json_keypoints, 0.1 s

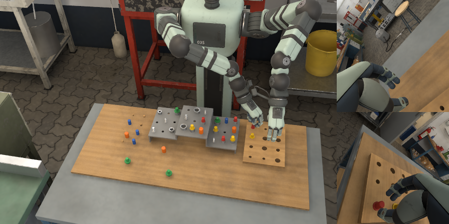R 387 240 914, 0 0 -100, 57 82 0, 25, tips 13 21 105, 19 58 105, 6 58 105, -8 34 56. L 572 302 1053, 0 -1 -100, -100 -9 0, 26, tips 12 -19 104, 20 -58 105, 5 -59 105, -8 -34 55. Base. Camera 1514 213 2103, -67 -21 -71, -23 97 -7
{"right": {"points": [387.1, 240.0, 1034.3, 374.3, 221.4, 914.3, 399.9, 258.1, 914.2], "thumb": [12.6, 20.7, 104.9], "index": [19.5, 57.9, 105.1], "middle": [5.5, 58.3, 105.0], "ring": [-8.3, 33.9, 55.5]}, "left": {"points": [571.8, 303.0, 1172.7, 548.7, 300.2, 1052.7, 594.9, 304.3, 1052.7], "thumb": [12.5, -19.5, 104.5], "index": [19.9, -58.4, 105.5], "middle": [5.0, -58.5, 104.8], "ring": [-8.2, -34.0, 55.3]}, "base": [0.0, 0.0, 0.000]}

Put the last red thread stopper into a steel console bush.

{"right": {"points": [386.8, 240.3, 1023.0, 375.4, 223.8, 903.0, 398.2, 256.5, 902.9], "thumb": [12.6, 25.8, 103.9], "index": [19.4, 55.4, 105.1], "middle": [5.5, 55.3, 105.0], "ring": [-8.3, 33.9, 55.9]}, "left": {"points": [572.0, 302.9, 1172.7, 548.8, 300.1, 1052.8, 595.1, 304.2, 1052.7], "thumb": [12.6, -19.5, 104.5], "index": [19.9, -59.0, 105.4], "middle": [5.0, -57.9, 104.9], "ring": [-8.2, -34.0, 55.4]}, "base": [-0.1, 0.0, 0.000]}
